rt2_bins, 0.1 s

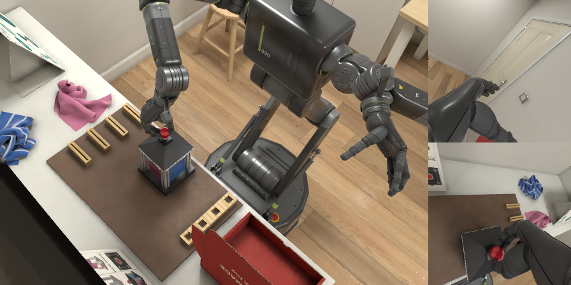R 471 -80 1049, -24 26 -94, 65 -67 -35, 25, tips 15 26 125, 21 66 125, 4 66 125, -9 40 66, -21 39 60. L 366 461 1373, 98 12 -19, 12 -99 4, 96, tips 15 12 123, 21 -106 124, 4 -106 125, -13 -107 122, -28 -104 102. Base. Camera 969 537 2205, -42 -35 -84, -70 71 5

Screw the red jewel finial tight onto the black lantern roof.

0 128 128 128 128 128 87 227 128 128 128 128 128 128 128 128 128 128 128 128 128 128 128 128 128 128 128 128 128 0 128 128 128 128 128 128 128 128 128 128 128 128 128 128 128 128 128 128
